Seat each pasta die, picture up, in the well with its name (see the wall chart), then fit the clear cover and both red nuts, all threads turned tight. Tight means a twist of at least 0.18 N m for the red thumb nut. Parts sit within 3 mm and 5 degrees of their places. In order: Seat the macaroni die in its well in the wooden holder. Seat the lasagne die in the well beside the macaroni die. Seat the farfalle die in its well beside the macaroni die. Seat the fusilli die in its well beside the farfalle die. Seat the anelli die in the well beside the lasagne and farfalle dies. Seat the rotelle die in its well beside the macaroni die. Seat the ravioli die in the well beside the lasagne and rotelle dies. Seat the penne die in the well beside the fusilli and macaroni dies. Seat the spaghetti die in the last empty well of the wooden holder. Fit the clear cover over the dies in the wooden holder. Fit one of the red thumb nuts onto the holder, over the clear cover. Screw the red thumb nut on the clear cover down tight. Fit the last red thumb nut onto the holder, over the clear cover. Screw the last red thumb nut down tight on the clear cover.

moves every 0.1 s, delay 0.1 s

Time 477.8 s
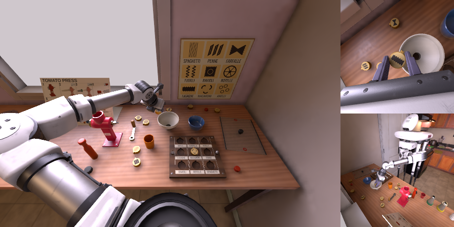C543 R490616379516586549595500468038e427549280 E500543

R528501451500470500500e504504511
R529505451500469500500e512497523
R530511451500469500500e517507536
R529518452500470500500e524513546
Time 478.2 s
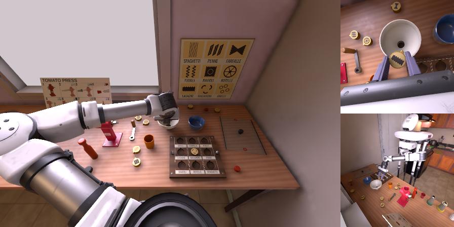C543 R501617359495586551599500510038e428550283 E500543

R529524454500470500500
R528531457500470501500e546507559
R526537461499473501500e551510556
R518533473499480500500e540515540
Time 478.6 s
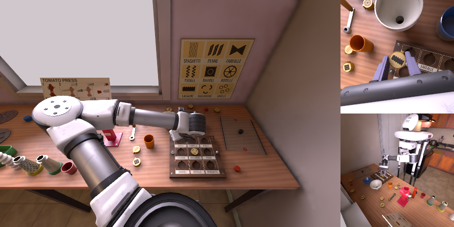C543 R513626339474585545586500551038e441554304 E500543

R509524485500488500500e523515523
R503512494
R501504498
hold
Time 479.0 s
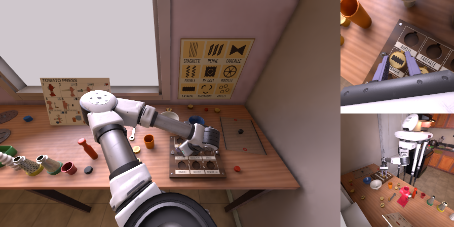C543 R518637332465586538574500567038e453559315 E500543

hold
R500504499500499500500
R500508498
R500510498
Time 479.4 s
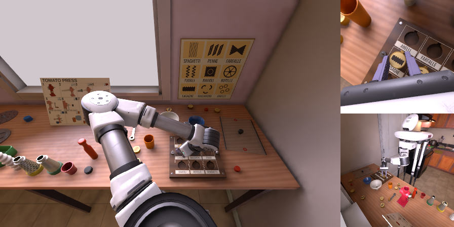C543 R518638331465586538574500568038e453560316 E500543

R500509499
R501508499
R500508500
R500508500
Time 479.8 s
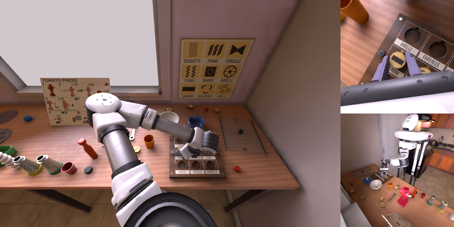C543 R518642331465586538574500568038e454562317 E500543

R500507500
R500504500
hold
hold
R500502500499500500510
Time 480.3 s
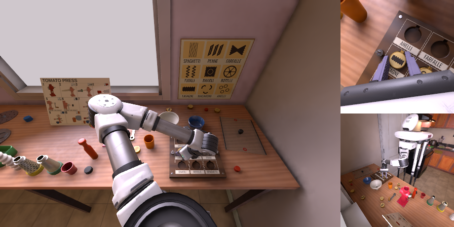C543 R518644331465585538574500568038e454564318 E500543

hold
hold
hold
hold
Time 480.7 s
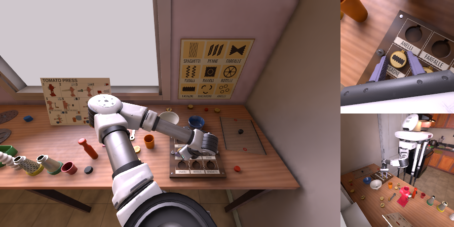C543 R518644331465586538574500568047e454564318 E500543

R501502501
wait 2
R501492501
R501482502
R500470503
R499463505500500500509
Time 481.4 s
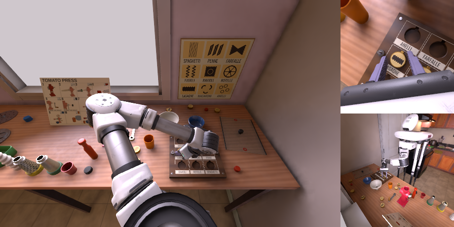C543 R518641331465586538574500568048e453561316 E500543

R497459514
R495459525501498500500
R493466537501496501500
R492475544502494502500
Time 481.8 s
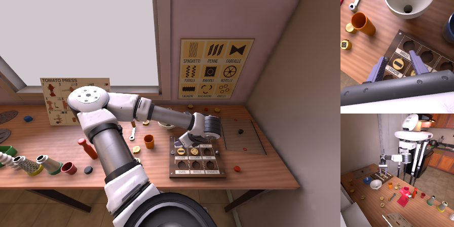C543 R517625337465586538573500568057e450553311 E500543

R490486549502493503500
R490493552503493503500
R490497553503493503500
R490499553503493503500
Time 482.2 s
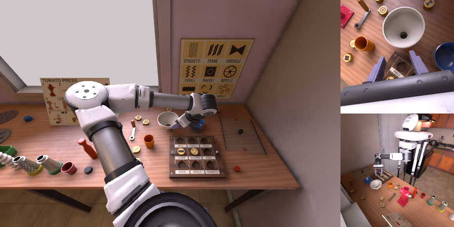C543 R513617357459584536566501575057e452550312 E500543

R490500552503493503500
R490501552503494503500
R490501552503494503500
R490501552503493503500
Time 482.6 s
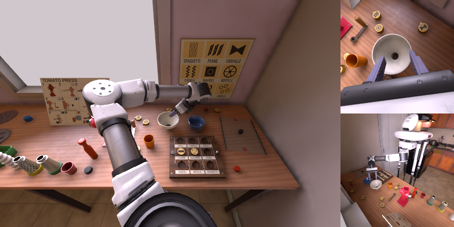C543 R509617378452581534558501581057e459552317 E500543

R491504552503493503500
R491509551502494503500
R492519548502495502500
R493528543502497502500
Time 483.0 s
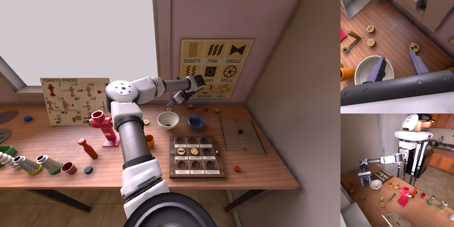C543 R505618400445578531550501587057e469556324 E500543

R494539533
R496545524
R498541513
R500531506
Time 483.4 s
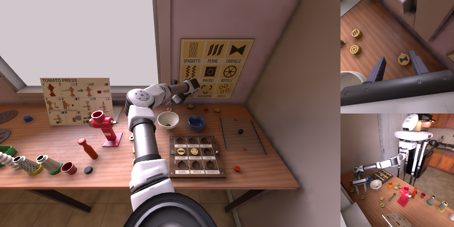C543 R502633414443577530547501588057e478568330 E500543

R501518501
hold
hold
hold
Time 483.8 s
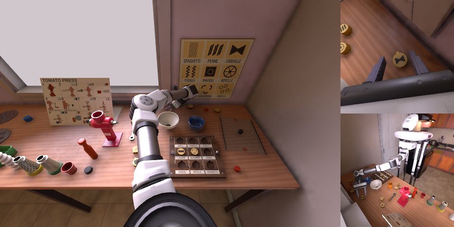C543 R502641416443577530547500588057e480573331 E500543

R499502502
R499504504
R499507503
R500509501
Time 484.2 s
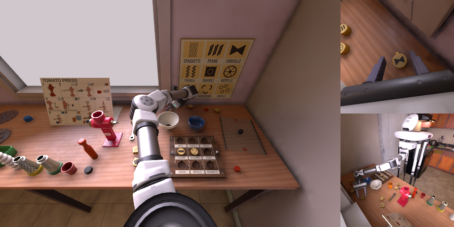C543 R502642417443576530547500588057e480573331 E500543

R500511500
R501511500
R501508500
hold
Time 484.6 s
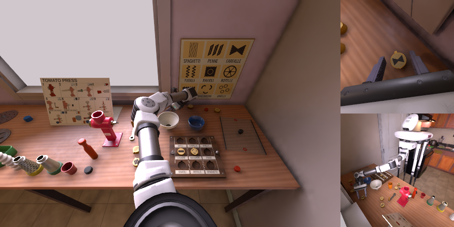C543 R502646417443576530547500588057e481576331 E500543

hold
R500500500500500500471
hold
hold
hold
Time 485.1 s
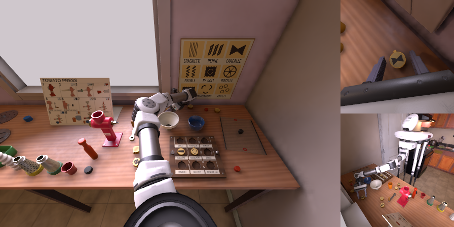C543 R502647417443576530547500588050e481576331 E500543

hold
hold
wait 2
R500492500
R501483499
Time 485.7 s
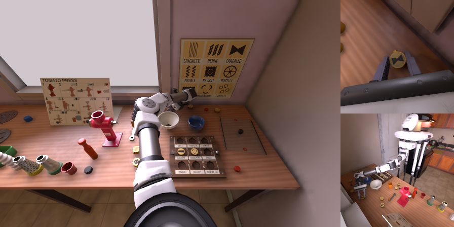C543 R502647417443576530547500588038e481576331 E500543

R506477495500503500500
R513476489500507500500
R522477481500512500500
R529478474500516500500
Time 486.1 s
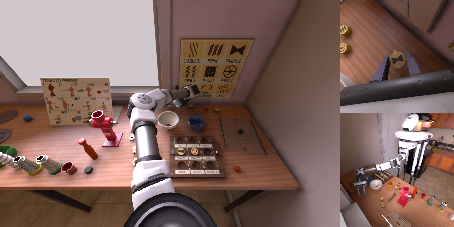C543 R506638414446576534553500585038e479571330 E500543

R532481470499518500500
R531484469499519500500
R529488468499519500500
R528489467500519500500
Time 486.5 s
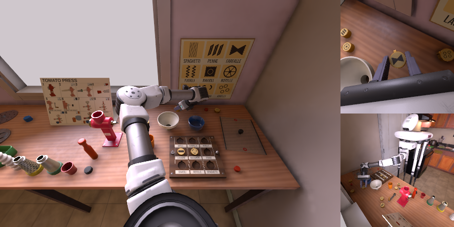C543 R519630401456576548574500568038e472562327 E500543

R525491465500519500500
R522493464499519499500
R518496462499518499500
R515498461499518500500
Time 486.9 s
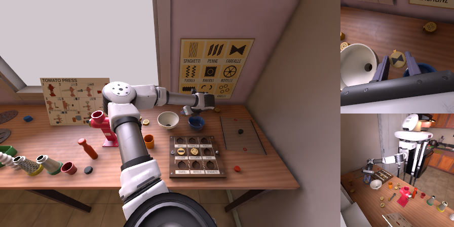C543 R529627386471577557589500545038e466556322 E500543

R513500460500519500500
R511502459500519500500
R509506458500519500500
R508510458499519500500
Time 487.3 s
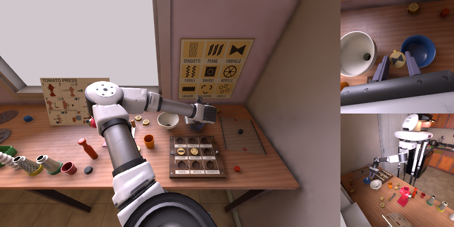C543 R534627369488576564598500519038e458553317 E500543

R507515457499519500500e483501488
R506519459499518500500e487505491
R504520468500513500500e491508496
R502517480500508500500e494509499
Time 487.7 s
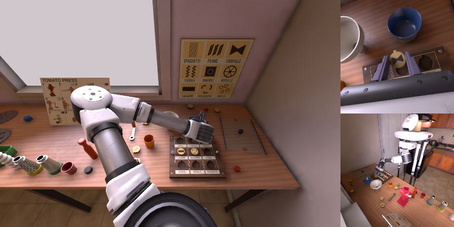C543 R537634352504577564600500493038e451553312 E500543

R501510491500504500500e498505500
hold
hold
hold
hold
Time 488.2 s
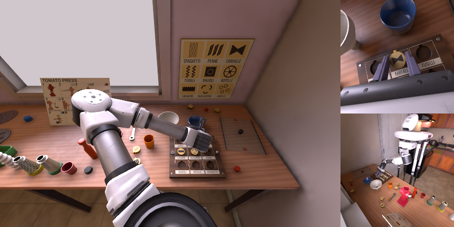C543 R537637349508577564599500488038e450556312 E500543

R500504500
R500508500500501500500
R501511500
R500510500
R500510500
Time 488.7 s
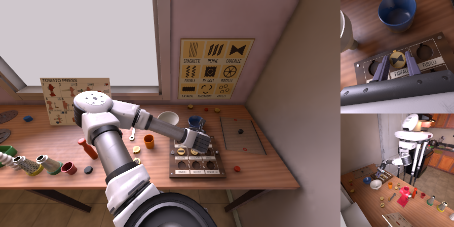C543 R537640349508577564599500487038e450558313 E500543

R500509500
R500505500
hold
hold
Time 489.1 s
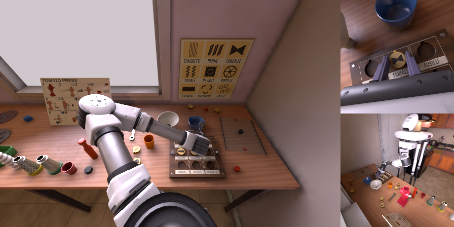C543 R537644349508576564599500487038e450561314 E500543

R500501500499500500510
hold
hold
hold
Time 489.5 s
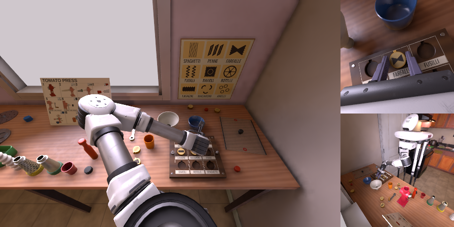C543 R537644349508577564599500487047e450561314 E500543

hold
hold
R500490500
R500481501e498483494
R503476504e501480495
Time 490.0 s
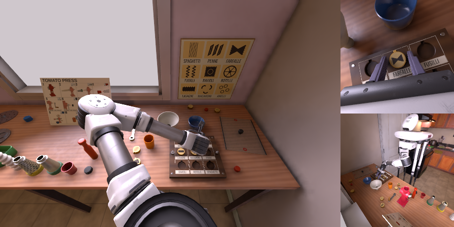C543 R537643349508577563599500487048e450560313 E500543

R507477508501500500509e504482498
R516479519501502500500
R524483530501504500500
R530488537501506500500
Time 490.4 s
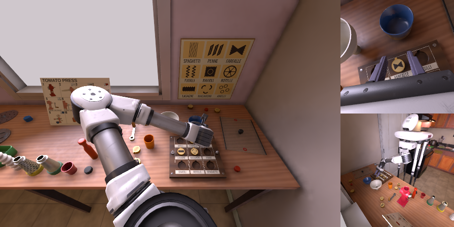C543 R540633353509576564599500486048e452553313 E500543

R532493540501506500500e523501516
R533497541501507499500e524504516
R533499541501507499500
R533500541501507500500
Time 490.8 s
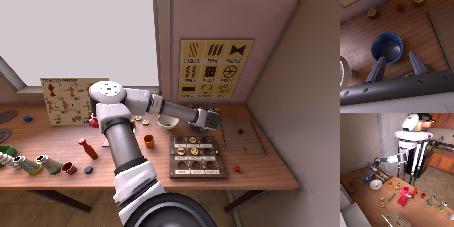C543 R553629369515576564597500477057e461553319 E500543

R533500541501507500500
R533500540501507500500
R532501540501506499500e530510514
R532501541502506499500e531509513
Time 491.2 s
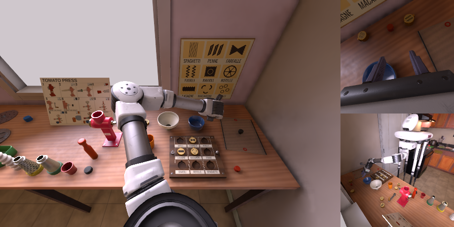C543 R567629386521575563595500468057e472558326 E500543

R533501541502507499500
R533500541501507500500
R531500539501506500500
R525501532
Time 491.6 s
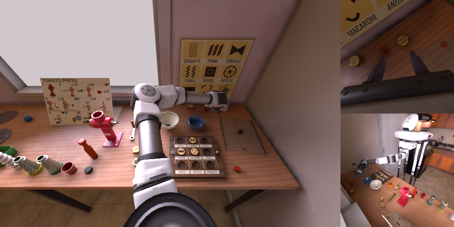C543 R581629403528574561591500459057e486562331 E500543

R518501523
R510500512
R503500504
hold
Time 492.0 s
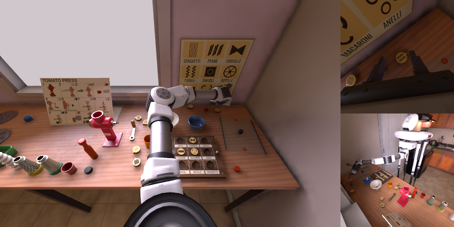C543 R589629413529574561590500457057e496566333 E500543

hold
hold
R502504502500505500500
R504508504499509500500
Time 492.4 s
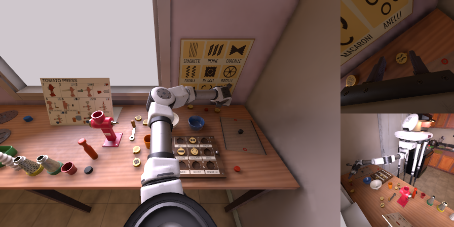C543 R589629413529573561590500457057e496566333 E500543

R504512505499513501500
R505512504498517501500
R504512503498519501500
R504511503499519501500
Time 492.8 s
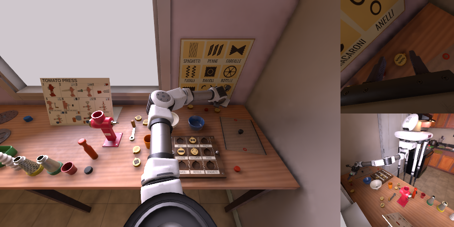C543 R591634415539575554581500441057e495571334 E500543

R504512502499519501500
R504512501499518501500
R502512500499515501500
R501511500500511501500
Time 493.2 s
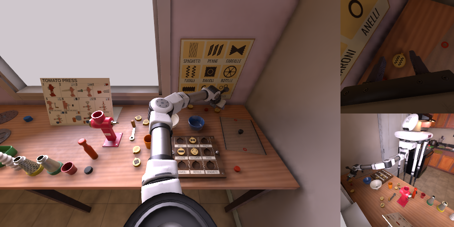C543 R592638416551576540563500422057e495580334 E500543

R501507500500506500500
hold
R500500500500501500500
hold
